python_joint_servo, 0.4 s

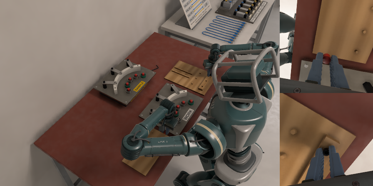R joints 113 75 -122 110 -88 79 -112, 400 -383 29, 0 0 -100, -58 -82 0, 12. L joints 110 58 -108 142 -85 82 3, 286 194 69, 0 2 -100, 98 20 0, 15. Torso joints 381. Base. Camera -215 813 1239, 51 -45 -74, -69 -72 -3
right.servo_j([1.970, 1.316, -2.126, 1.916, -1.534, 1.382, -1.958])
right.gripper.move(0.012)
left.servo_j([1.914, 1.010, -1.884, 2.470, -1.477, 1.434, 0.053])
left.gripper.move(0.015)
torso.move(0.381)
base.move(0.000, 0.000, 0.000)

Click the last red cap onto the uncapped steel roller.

right.servo_j([1.968, 1.317, -2.126, 1.916, -1.534, 1.379, -1.959])
right.gripper.move(0.000)
left.servo_j([1.900, 0.608, -1.817, 2.311, -1.407, 1.359, 0.281])
left.gripper.move(0.000)
